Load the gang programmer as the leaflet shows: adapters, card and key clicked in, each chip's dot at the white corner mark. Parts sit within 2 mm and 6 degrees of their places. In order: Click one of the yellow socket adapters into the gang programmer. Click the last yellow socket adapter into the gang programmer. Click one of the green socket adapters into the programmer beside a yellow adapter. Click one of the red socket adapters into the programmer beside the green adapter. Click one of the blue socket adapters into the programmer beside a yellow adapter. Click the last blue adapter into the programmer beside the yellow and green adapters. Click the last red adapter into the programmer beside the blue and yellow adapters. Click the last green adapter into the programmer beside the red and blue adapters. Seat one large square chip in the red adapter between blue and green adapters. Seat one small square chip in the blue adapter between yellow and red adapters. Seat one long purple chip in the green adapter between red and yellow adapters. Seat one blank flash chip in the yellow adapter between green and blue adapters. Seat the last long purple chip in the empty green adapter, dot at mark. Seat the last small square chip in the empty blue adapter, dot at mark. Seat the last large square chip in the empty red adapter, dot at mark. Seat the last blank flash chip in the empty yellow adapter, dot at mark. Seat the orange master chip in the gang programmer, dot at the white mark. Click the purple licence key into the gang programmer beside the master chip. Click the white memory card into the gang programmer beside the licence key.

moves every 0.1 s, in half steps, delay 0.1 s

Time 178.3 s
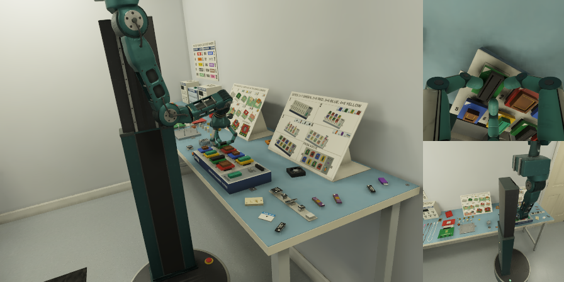C518 R502608564501600499536499407042t500471636i525515636m475515636e450552515

R522470484498516501500
R543472464496532501500
R566478441494550502500
R582486421492564503500
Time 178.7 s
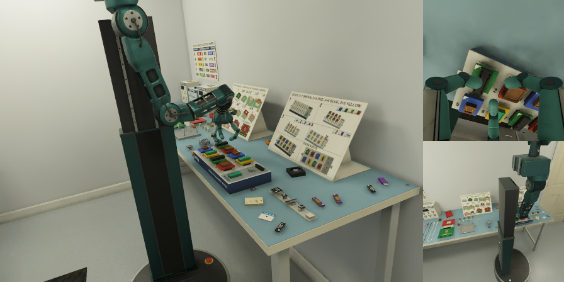C518 R506602560500600498524498403044t500469636i526515636m474515636e452552514

R585494409492568503500
R580498402494572502500
R574500396496572499500
R569504387496572499500
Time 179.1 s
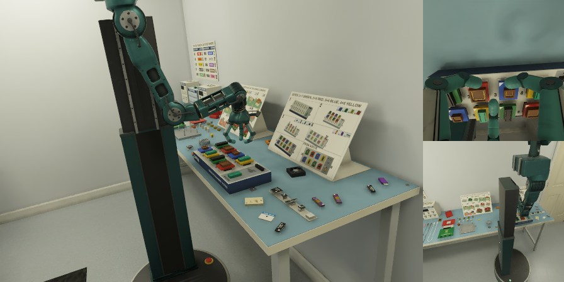C518 R524600540495600495473494404044t500469636i526515636m474515636e458551511

R562506381497572499500
R555508379499570496500
R548512377499568496500
R541514374499566496500
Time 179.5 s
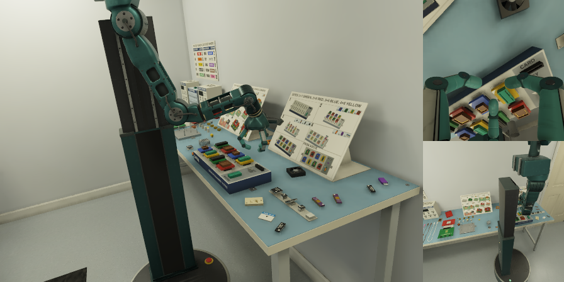C518 R537601514493600497427493432045t500469636i526515636m474515636e463550505

R531518371498564494500
R525520371497562492500
R514528376497558492500
R506536388498550494500
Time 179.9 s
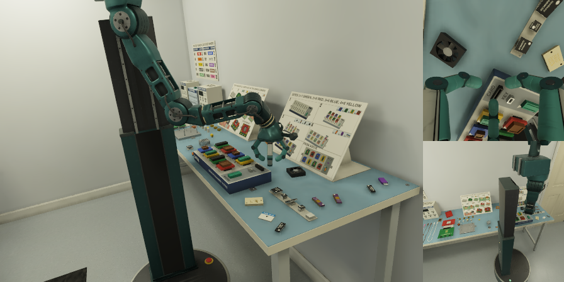C518 R544605486495600500403496475045t500469636i526515636m474515636e466548497

R499544411498538494500
R495546438498526494500
R494540470497514497500
R497526491497504499500
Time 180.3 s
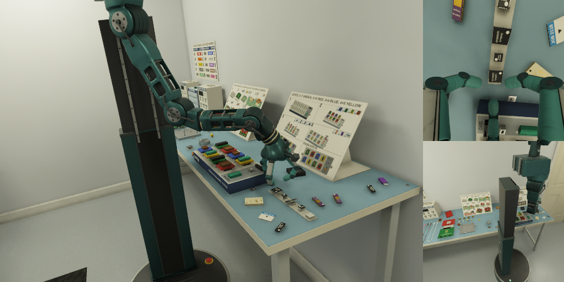C518 R545614466499600501400499505045t500469636i526515636m474515636e467547492

R498514501
hold
hold
hold
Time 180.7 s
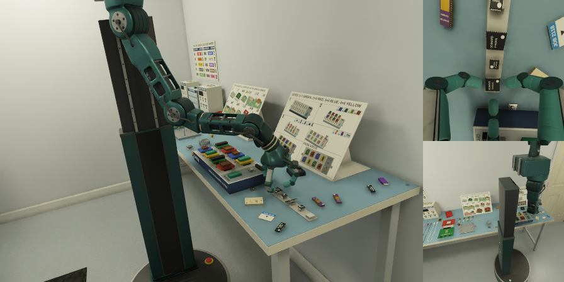C518 R544617465500600500400500507045t500469636i526515636m474515636e467547492

hold
R501506502500502500500
R501514502
R501518502
R501516502
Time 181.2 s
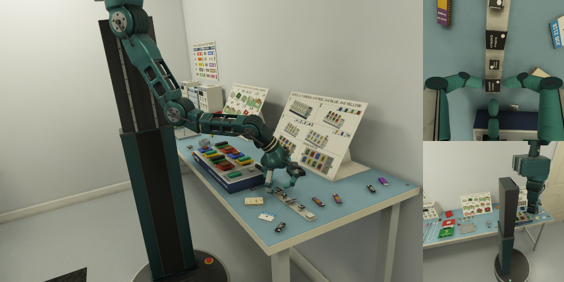C518 R544619465500600500400500508045t500469636i526515636m474515636e467547492

R501508502
hold
hold
R500500500t500504500i496498500m504498500
Rt500509500
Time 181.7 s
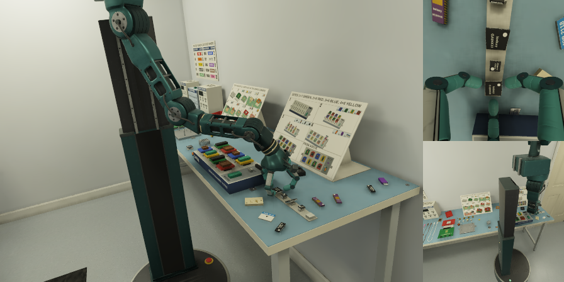C518 R544621466500600500400500508044t500469636i526515636m474515636e468546492

Rt500506500
R500500500t500504500i496498500m504498500
Rt500497500i500500501m504498500
hold
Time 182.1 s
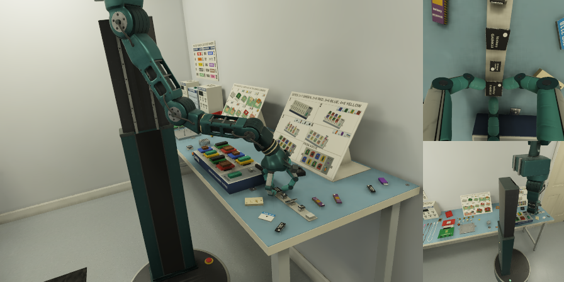C518 R544621466500600500400500508034t500476637i523513637m478513636e468546491

Rt500500499i498499499m501500499
Rt500503499i496498498m501499499
hold
Rt500501500i499500500m500500501
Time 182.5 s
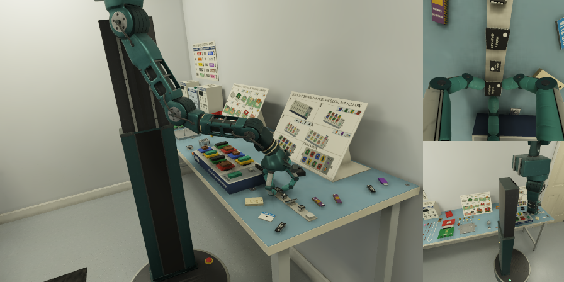C518 R544621466500600500400500508032t500475636i522513636m480511635e468546491

Rt500502499i497498499m502499500
hold
hold
hold
R500490500
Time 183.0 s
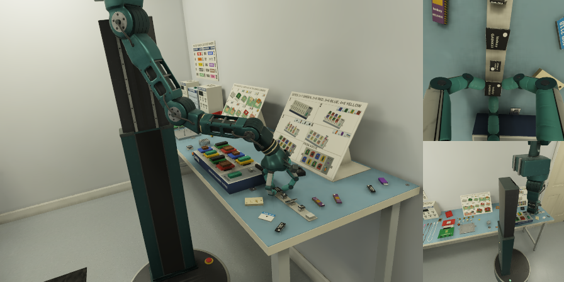C518 R544621466500600500400500508032t500475636i522512636m481511636e468546492

R501478504
R505460520499490503500
R508448542498478507500
R512454578497458510500
